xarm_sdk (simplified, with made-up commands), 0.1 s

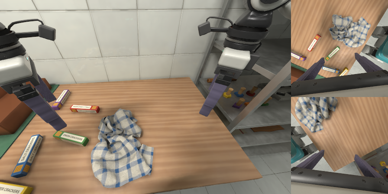R 390 -250 249, 0 0 -100, 76 -64 0, 128. L 390 241 250, 0 0 -100, -82 -58 0, 128. Base. Head -6 43. Camera 152 -9 499, 73 -8 -68, -11 -99 0
right.set_servo_cartesian([390.0, -249.8, 249.0, 180.0, 0.3, 49.9])
right.set_gripper_position(850)
left.set_servo_cartesian([390.4, 240.5, 249.5, -179.9, 0.0, -54.7])
left.set_gripper_position(850)
base.move(0.0, 0.0, 0.0)
head.move(-6.1, 43.0)

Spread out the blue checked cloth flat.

right.set_servo_cartesian([388.0, -240.6, 242.0, 180.0, 0.3, 50.9])
right.set_gripper_position(591)
left.set_servo_cartesian([390.5, 240.6, 249.5, -179.9, 0.0, -54.7])
base.move(0.1, 0.0, 0.0)
